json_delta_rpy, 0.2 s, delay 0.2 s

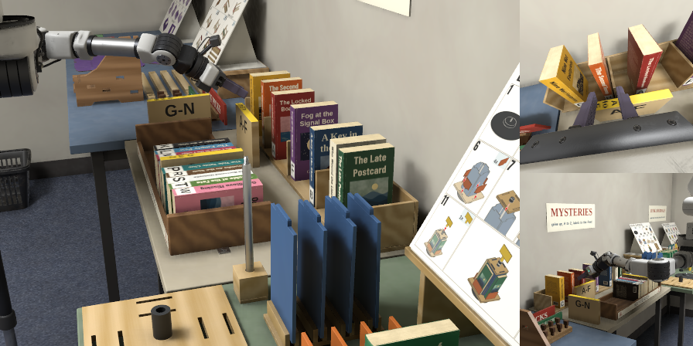R 790 205 163, 83 -2 -56, -2 -100 0, 36. Base. Camera 355 -1510 630, 25 89 -37, 96 -28 -2

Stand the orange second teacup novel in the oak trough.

{"arm": {"position": {"x": 0.0, "y": 0.0, "z": -0.1}, "rotation": {"roll": 0.1, "pitch": -0.3, "yaw": 0.0}}}
